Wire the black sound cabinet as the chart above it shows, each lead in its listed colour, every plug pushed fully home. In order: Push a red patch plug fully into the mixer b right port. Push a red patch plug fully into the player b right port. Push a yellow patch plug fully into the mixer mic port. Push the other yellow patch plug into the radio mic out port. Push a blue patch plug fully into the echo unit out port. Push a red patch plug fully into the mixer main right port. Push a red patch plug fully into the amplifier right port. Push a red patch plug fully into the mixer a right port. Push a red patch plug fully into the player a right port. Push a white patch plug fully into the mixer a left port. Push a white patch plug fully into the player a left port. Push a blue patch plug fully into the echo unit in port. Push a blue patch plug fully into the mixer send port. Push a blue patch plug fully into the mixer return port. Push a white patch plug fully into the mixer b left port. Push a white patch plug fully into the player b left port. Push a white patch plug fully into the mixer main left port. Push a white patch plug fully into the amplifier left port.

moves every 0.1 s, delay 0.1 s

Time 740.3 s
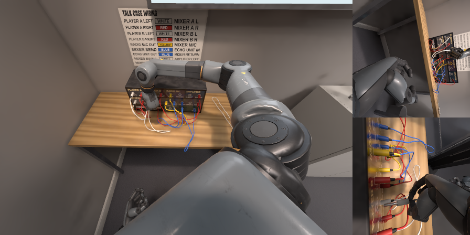C552 R464627369449579535553561441000t515536608i524550610m506545563r486543557e554563344 L468670267575480563548450427012t517474608i526434609m506456575r487460567e451609155 E465552

L483493517500503500500
L481493516500503501500
L479493514500502501500
L478493512500502500500
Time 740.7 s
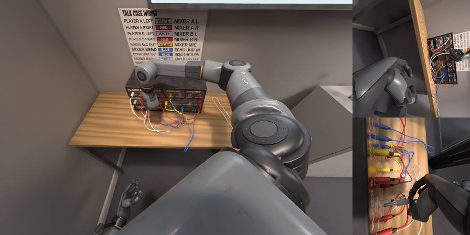C552 R464627369449579535553561441000t515536608i524550610m506545563r486543557e555563344 L461667274578480559544451425012t517474608i526434609m506456575r487460567e443611160 E465552

L476494510500503500500
L473494508500503500500
L472493507500503500500
L471493506
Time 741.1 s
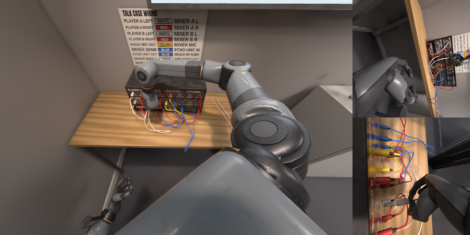C552 R464627369449579535553561441000t515536608i524550610m506545563r486543557e555562344 L450665278580480556541451423012t517474608i526434609m506456575r487460567e433610163 E465552

L470494504500502500500
L470494503500503500500e482496508
L469494502500503500500
L469495502500502500500
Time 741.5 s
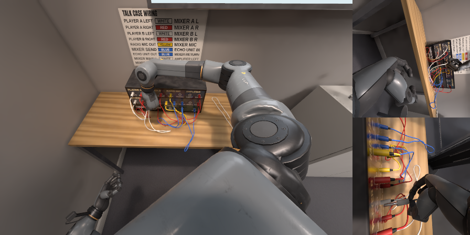C552 R464627369449579535553561441000t515536608i524550610m506545563r486543557e555562344 L435662280583480552538451422012t517474608i526434609m506456575r487460567e422607168 E465552

L469495501500502500500
L470495500500502500500
L472495500
L474496500500501500500
